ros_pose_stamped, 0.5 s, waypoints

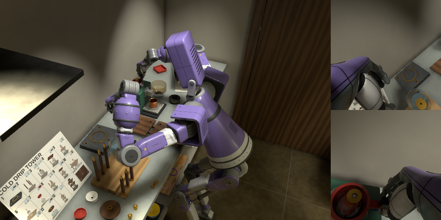R 581 -332 216, 0 0 -100, 89 -45 0, 13, tips 14 34 124, 24 62 125, 6 61 125, -10 41 57. L 418 250 385, 0 0 -100, -99 15 0, 43, tips 15 -18 124, 24 -75 126, 6 -76 125, -10 -40 66. Base. Camera -230 1179 1313, 30 -71 -64, -92 -39 1
right_pose: {position: {x: 0.5809, y: -0.3320, z: 0.2162}, orientation: {x: -0.851, y: -0.526, z: -0.001, w: 0.001}}
right_gripper: {position: 0.0128}
right_thumb: {thumb_x: 0.0143, thumb_y: 0.0339, thumb_z: 0.1238}
right_index: {index_x: 0.0238, index_y: 0.0620, index_z: 0.1250}
right_middle: {middle_x: 0.0063, middle_y: 0.0613, middle_z: 0.1248}
right_ring: {ring_x: -0.0098, ring_y: 0.0410, ring_z: 0.0574}
left_pose: {position: {x: 0.4182, y: 0.2503, z: 0.3848}, orientation: {x: -0.652, y: 0.758, z: -0.002, w: 0.001}}
left_gripper: {position: 0.0427}
left_thumb: {thumb_x: 0.0146, thumb_y: -0.0177, thumb_z: 0.1240}
left_index: {index_x: 0.0236, index_y: -0.0751, index_z: 0.1256}
left_middle: {middle_x: 0.0061, middle_y: -0.0756, middle_z: 0.1251}
left_ring: {ring_x: -0.0099, ring_y: -0.0402, ring_z: 0.0662}
base: {forward: 0.0000, left: 0.0000, turn_left: 0.000}

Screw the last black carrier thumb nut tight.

right_pose: {position: {x: 0.5826, y: -0.3317, z: 0.2164}, orientation: {x: -0.998, y: -0.061, z: 0.000, w: -0.001}}
right_gripper: {position: 0.0005}
right_thumb: {thumb_x: 0.0160, thumb_y: 0.0415, thumb_z: 0.1216}
right_index: {index_x: 0.0230, index_y: 0.0581, index_z: 0.1239}
right_middle: {middle_x: 0.0056, middle_y: 0.0578, middle_z: 0.1236}
right_ring: {ring_x: -0.0098, ring_y: 0.0418, ring_z: 0.0562}
left_pose: {position: {x: 0.4183, y: 0.2504, z: 0.3844}, orientation: {x: -0.652, y: 0.758, z: -0.002, w: 0.000}}
left_gripper: {position: 0.0421}
left_thumb: {thumb_x: 0.0147, thumb_y: -0.0186, thumb_z: 0.1240}
left_index: {index_x: 0.0236, index_y: -0.0745, index_z: 0.1256}
left_ring: {ring_x: -0.0099, ring_y: -0.0402, ring_z: 0.0663}
base: {forward: 0.0001, left: -0.0001, turn_left: 0.000}
